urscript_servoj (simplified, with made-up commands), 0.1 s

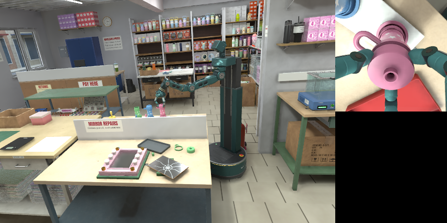R joints 18 71 47 -12 -79 -163, 691 -226 152, 1 -1 -100, -80 60 -1, 51, tips 0 -34 151, 29 17 151, -30 17 151. Torso joints 587. Base. Camera 1800 1480 827, -53 -77 -35, -80 59 -9
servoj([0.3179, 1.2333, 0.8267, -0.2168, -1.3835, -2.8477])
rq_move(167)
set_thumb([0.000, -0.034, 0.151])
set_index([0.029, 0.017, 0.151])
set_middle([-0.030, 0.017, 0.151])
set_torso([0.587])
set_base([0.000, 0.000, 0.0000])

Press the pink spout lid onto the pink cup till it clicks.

servoj([0.3169, 1.2314, 0.8280, -0.2174, -1.3829, -2.8467])
rq_move(192)
set_thumb([0.000, 0.004, 0.131])
set_index([-0.014, -0.008, 0.121])
set_middle([0.014, -0.010, 0.119])
